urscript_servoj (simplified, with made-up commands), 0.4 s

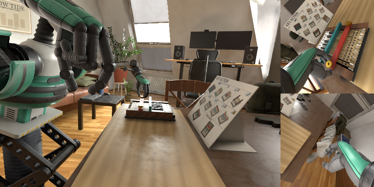R joints 145 97 -92 123 -90 91 -154, 419 -383 303, 1 0 -100, 100 -1 1, 22, tips 15 28 124, 24 65 125, 6 65 125, -10 40 66, -22 39 59. L joints 128 110 -109 96 108 -69 -48, 407 539 95, -1 1 -100, -85 52 1, 31, tips 15 -24 125, 24 -70 125, 6 -70 126, -10 -40 65, -22 -40 58. Torso joints 160. Base. Camera 545 -659 352, -12 97 -20, 99 14 5
right: servoj([2.5239, 1.6909, -1.6076, 2.1441, -1.5694, 1.5948, -2.6816])
right: rq_move(197)
right: set_thumb([0.015, 0.028, 0.124])
right: set_index([0.024, 0.065, 0.125])
right: set_middle([0.006, 0.065, 0.125])
right: set_ring([-0.010, 0.040, 0.066])
right: set_little([-0.022, 0.039, 0.059])
left: servoj([2.2378, 1.9192, -1.9093, 1.6829, 1.8898, -1.2036, -0.8306])
left: rq_move(172)
left: set_thumb([0.015, -0.024, 0.125])
left: set_index([0.024, -0.070, 0.125])
left: set_middle([0.006, -0.070, 0.126])
left: set_ring([-0.010, -0.040, 0.065])
left: set_little([-0.022, -0.040, 0.058])
set_torso([0.160])
set_base([0.000, 0.000, 0.0000])

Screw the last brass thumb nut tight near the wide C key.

right: servoj([2.5243, 1.6897, -1.6072, 2.1436, -1.5695, 1.5951, -2.6810])
right: set_thumb([0.014, 0.028, 0.124])
right: set_little([-0.021, 0.039, 0.059])
left: servoj([2.1075, 2.0453, -1.8239, 2.0466, 1.2306, -1.0333, 0.3724])
left: rq_move(175)
left: set_thumb([0.015, -0.023, 0.125])
left: set_index([0.024, -0.069, 0.125])
left: set_ring([-0.010, -0.041, 0.066])
left: set_little([-0.022, -0.039, 0.059])
set_base([0.000, 0.000, 0.0002])
